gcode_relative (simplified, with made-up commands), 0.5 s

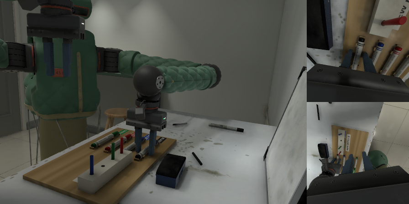R 783 -112 263, 0 0 -100, -47 -88 0, 26. L 771 124 28, 1 -1 -100, -79 -62 0, 32. Base. Camera 1359 -172 320, -86 46 -22, 46 89 5

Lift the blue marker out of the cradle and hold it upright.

T1 G91 G1 X-0.1 Y0.1 Z0.2
T2 G91 G1 X-28.3 Y-20.8 Z34.7 A0.4 B0.2 C0.1 S32.4
